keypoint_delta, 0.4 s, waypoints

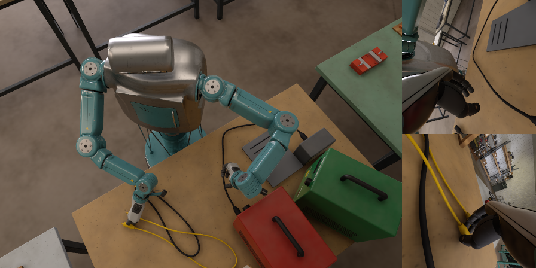R -313 1318 209, -34 94 5, -30 -6 -95, 15, tips 15 32 124, 21 64 125, 4 61 126. L 89 1161 321, -32 93 -16, 9 -14 -99, 28, tips 15 -26 124, 21 -69 126, 4 -69 125. Base. Camera 1334, -1 91 41, 100 1 0

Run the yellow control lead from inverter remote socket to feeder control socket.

R496482502496500483505501512t502517494i500487496m500493497 L500500500500499495500501504t500500500i500500500m500500500 B500500500
